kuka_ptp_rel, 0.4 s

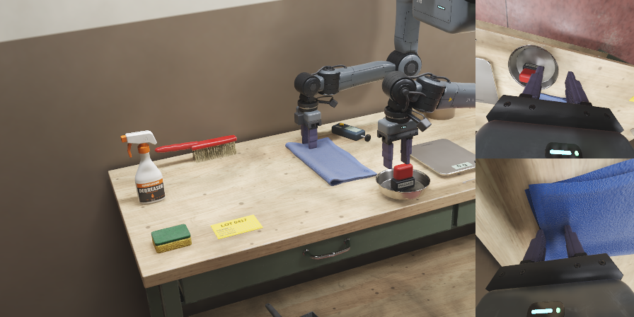R joints -3 0 -7 98 -6 -94 3, 411 -190 19, 0 0 -100, -18 98 0, 39. L joints -19 -11 11 131 -18 -111 -77, 299 259 133, 0 0 -100, 98 19 -1, 45. Torso joints 629. Camera 920 1591 843, -13 -90 -42, -98 18 -8

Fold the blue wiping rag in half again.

R: PTP_REL {A1 -0.34, A2 0.08, A3 -0.41, A4 0.18, A5 0.33, A6 0.15, A7 0.61}
R: GRIP(28.7)
L: PTP_REL {A1 -0.05, A2 -0.01, A3 0.01, A4 0.04, A5 0.00, A6 0.00, A7 -0.02}
